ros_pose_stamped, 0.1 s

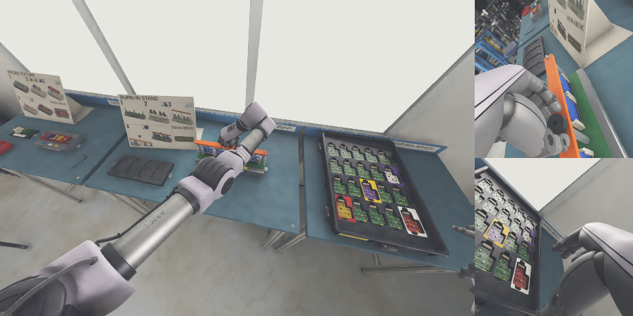R 593 -448 250, 30 -21 -93, 95 12 28, 96, tips 15 -12 123, 26 105 124, 5 106 125, -16 106 122, -40 102 103. L 643 347 165, 0 -1 -100, 50 -86 1, 31, tips 15 -24 124, 23 -70 125, 5 -69 125, -11 -40 66, -27 -37 60. Base. Camera 222 39 744, 51 32 -80, 53 -85 0
right_pose: {position: {x: 0.5934, y: -0.4481, z: 0.2500}, orientation: {x: 0.664, y: 0.724, z: 0.027, w: 0.185}}
right_gripper: {position: 0.0960}
right_thumb: {thumb_x: 0.0150, thumb_y: -0.0121, thumb_z: 0.1231}
right_index: {index_x: 0.0259, index_y: 0.1054, index_z: 0.1244}
right_middle: {middle_x: 0.0050, middle_y: 0.1063, middle_z: 0.1253}
right_ring: {ring_x: -0.0161, ring_y: 0.1062, ring_z: 0.1217}
right_little: {little_x: -0.0397, little_y: 0.1020, little_z: 0.1032}
left_pose: {position: {x: 0.6428, y: 0.3475, z: 0.1646}, orientation: {x: 0.966, y: 0.260, z: -0.001, w: 0.003}}
left_gripper: {position: 0.0308}
left_thumb: {thumb_x: 0.0149, thumb_y: -0.0239, thumb_z: 0.1242}
left_index: {index_x: 0.0225, index_y: -0.0699, index_z: 0.1249}
left_middle: {middle_x: 0.0050, middle_y: -0.0694, middle_z: 0.1251}
left_ring: {ring_x: -0.0113, ring_y: -0.0404, ring_z: 0.0663}
left_little: {little_x: -0.0270, little_y: -0.0374, little_z: 0.0595}
base: {forward: 0.0000, left: 0.0000, turn_left: 0.000}

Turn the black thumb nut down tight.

right_pose: {position: {x: 0.5934, y: -0.4482, z: 0.2501}, orientation: {x: 0.664, y: 0.724, z: 0.027, w: 0.185}}
right_thumb: {thumb_x: 0.0150, thumb_y: -0.0120, thumb_z: 0.1231}
left_pose: {position: {x: 0.6428, y: 0.3475, z: 0.1646}, orientation: {x: 0.966, y: 0.258, z: 0.000, w: 0.002}}
left_gripper: {position: 0.0309}
left_thumb: {thumb_x: 0.0148, thumb_y: -0.0237, thumb_z: 0.1242}
left_middle: {middle_x: 0.0050, middle_y: -0.0686, middle_z: 0.1254}
left_ring: {ring_x: -0.0114, ring_y: -0.0404, ring_z: 0.0664}
left_little: {little_x: -0.0273, little_y: -0.0375, little_z: 0.0593}
